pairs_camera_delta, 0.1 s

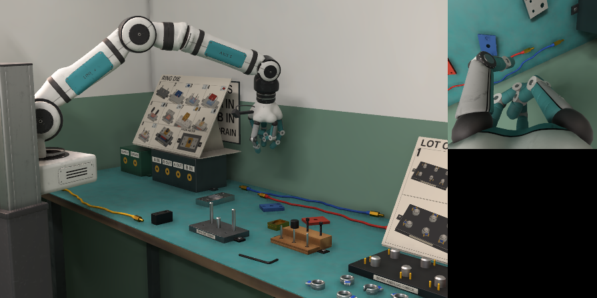R 128 -11 1987, -1 93 38, 59 -30 75, 43, tips 0 -35 146, -21 7 87, 16 21 147, -15 22 147, 14 5 112. Base. Camera 531, -1 -98 -18

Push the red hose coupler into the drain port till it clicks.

position x=+0 y=+20 z=+4 grip=-1 thumb thumb_x=+0 thumb_y=+1 thumb_z=+0 index index_x=+1 index_y=-1 index_z=+6 middle middle_x=+0 middle_y=+0 middle_z=+0 ring ring_x=-1 ring_y=+0 ring_z=-1 little little_x=+6 little_y=+1 little_z=-13 | base forward=+0 left=+0 turn_left=+0.0
